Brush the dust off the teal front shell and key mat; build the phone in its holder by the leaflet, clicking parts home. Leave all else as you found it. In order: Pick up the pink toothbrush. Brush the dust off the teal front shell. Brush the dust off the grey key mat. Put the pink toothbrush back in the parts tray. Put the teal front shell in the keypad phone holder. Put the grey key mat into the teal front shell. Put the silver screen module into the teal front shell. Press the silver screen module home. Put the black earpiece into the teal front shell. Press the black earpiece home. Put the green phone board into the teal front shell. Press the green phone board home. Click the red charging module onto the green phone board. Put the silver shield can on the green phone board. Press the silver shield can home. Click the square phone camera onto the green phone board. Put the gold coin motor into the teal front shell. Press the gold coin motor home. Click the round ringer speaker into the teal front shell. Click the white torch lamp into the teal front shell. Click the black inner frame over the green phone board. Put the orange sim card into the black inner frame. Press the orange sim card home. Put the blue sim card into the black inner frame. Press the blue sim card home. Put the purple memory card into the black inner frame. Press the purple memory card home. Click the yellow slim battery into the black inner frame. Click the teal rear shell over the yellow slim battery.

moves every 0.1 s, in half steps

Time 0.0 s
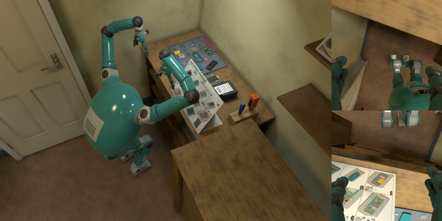C554 R488816535500600499436501577126t500425646i512574647m488574647e526784476 L441809610501600500564500423126t500575645i512426647m488426647e380787633

hold
R500496500 L500496500
R500490500e506502511 L499490499e497488497
R499480499e509500517 L499480499e496476496
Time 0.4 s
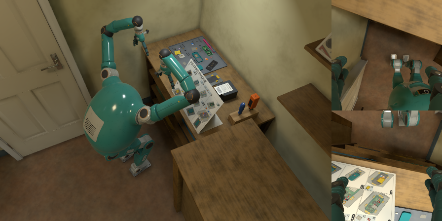C554 R488814535500600499436501577126t500425646i512574647m488574647e526784477 L441807610501600500564500423126t500575645i512426647m488426647e380786633

R499470499e507490515 L499470499e494468494
R499462499e504482513 L500462500e497462494
R500454500501500499500e502476513 L500454500501500499500e498458493
R500450500e500472514 L500450500e501458493
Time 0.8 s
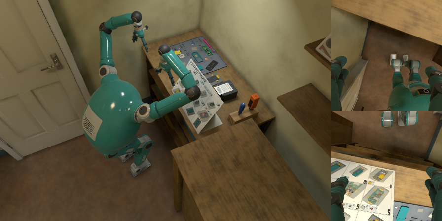C554 R488805534500600500437500577126t500425646i512574647m488574647e527780480 L441798610502600501564500423126t500575645i512426647m488426647e379778631

R500452500e497470511 L500452500e500458494
R500458500e499468507 L500458500e497458494
R500458500e497466506 L500456500e497458494
R500460500e497466503 L500458500e497458494
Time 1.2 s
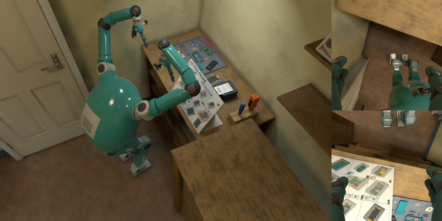C554 R488795534500600500437500577126t500425646i512574647m488574647e526773482 L441788610502600501564500423126t500575645i512426647m488426647e379769630

R500460500e496464501 L499460499e497460494
R500460500e496462499 L499462499e497460494
R499458499e494458497 L500458500e499458496
R499456499e493454496 L500454500e497456494
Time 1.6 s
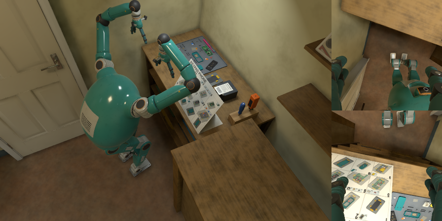C554 R487786534501600500436500577126t500425646i512574647m488574647e525765482 L441778610502600501564500423126t500575645i512426647m488426647e379760629

R500454500e491454494 L500454500501500499500e497456494
R500458500e493456496 L500458500e497458494
R499458499501500499500e493456496 L499458499e497458494
R499456499e491456494 L499456499e497456494
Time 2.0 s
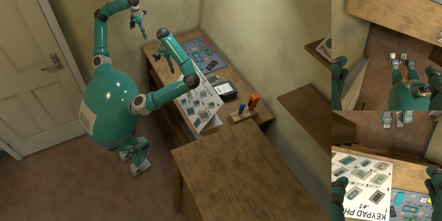C554 R487776534501600500437500577126t500425646i512574647m488574647e524755480 L441769610502600501564500423126t500575645i512426647m488426647e378750628

R499456499e490456493 L499456499e497456494
R500456500e489454494 L499456499e496456493
R499454501e489454494 L499456499e494456492
R497456500e487456493 L499458501501500499500e494458492
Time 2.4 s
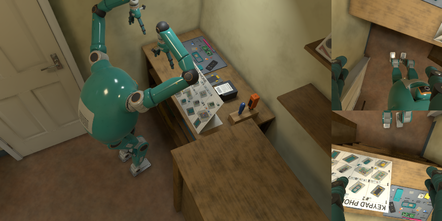C554 R487766534501600500436500577126t500425646i512574647m488574647e521745479 L440759609502600501564500423126t500575645i512426647m488426647e378740626

R499462499e487460490 L500462500e497462492
R500468500e487464490 L500466500e497464492
R501466501e483462489 L500466500e494462489
R501468501e480460483 L501470501499500501500e493458485
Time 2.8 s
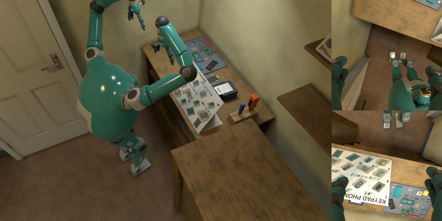C554 R487758534501600500437500577126t500425646i512574647m488574647e518737477 L440751609502600502564500423126t500575645i512426647m488426647e377732624

R503480503499500501500e480468483 L503482503e494464483
R504492504e487482490 L504492504499500501500e497480489
R507502504499500501500 L506504506
R506504503 L506506506499500501500
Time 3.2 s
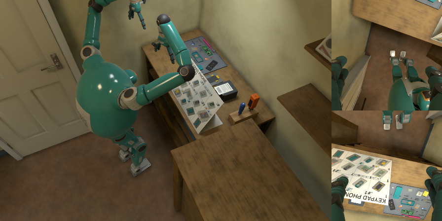C554 R488758535499600499436501577126t500425646i512574647m488574647e516733475 L441751610501600500564500423126t500575645i512426647m488426647e376727621

hold
L497492497
hold
R499498499500500500500 E499501
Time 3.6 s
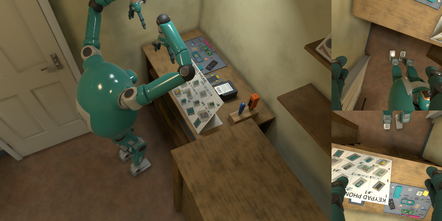C554 R488757535500600499436501577126t500425646i512574647m488574647e516733475 L441750610501600500564499423126t500575645i512426647m488426647e376727622

E488516
E468544
E447574
E435591
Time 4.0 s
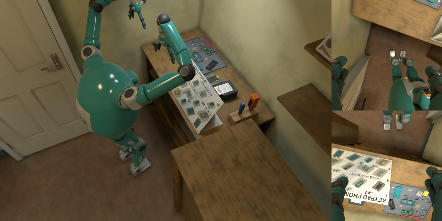C554 R488757535500600499436501577126t500425646i512574647m488574647e516733475 L441750610501600500564499423126t500575645i512426647m488426647e376727622

L498498499 E437587
E455563
hold
hold
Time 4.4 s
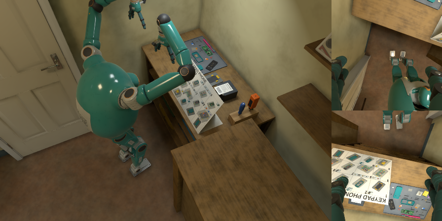C554 R488757535500600499436501577126t500425646i512574647m488574647e516733475 L441750610501600500564499423126t500575645i512426647m488426647e376727622

hold
hold
R500498500
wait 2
B502500494
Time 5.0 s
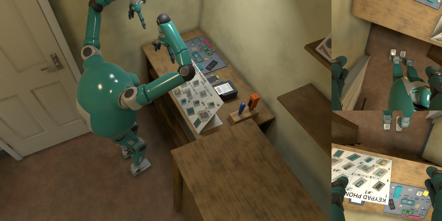C554 R488757535500600499436501577126t500425646i512574647m488574647e516733475 L442750610501600500564499423126t500575645i512426647m488426647e376727622

B506500481
B510501465
B515501451
B518501440
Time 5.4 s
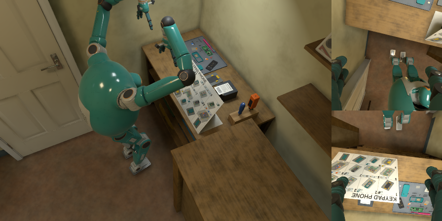C554 R495757527500600499446501584126t500425646i512574647m488574647e516733467 L458750608501600500554499416126t500575645i512426647m488426647e391727626

B520501434
B520501433
B519501437
B516501445
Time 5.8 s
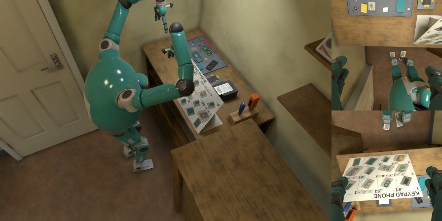C554 R505757514500600499464500593126t500425646i512574647m488574647e513733450 L484750600501600500537500407126t500575645i512426647m488426647e423727631

B512501457
B508500472
B503500487
B502501490
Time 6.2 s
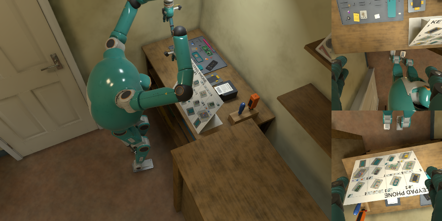C554 R508757508499600499471500596126t500425646i512574647m488574647e510733442 L494750596501600500530500405126t500575645i512426647m488426647e438727631

B505503478
B510505461
B514507447
B517508438
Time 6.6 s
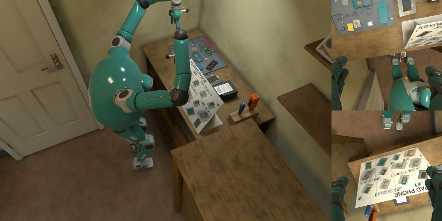C554 R510757500499600499483501599126t500425646i512574647m488574647e506733435 L508750589501600500517499402126t500575645i512426647m488426647e453727631

B518509433
B517509432
B516508437
B514506446
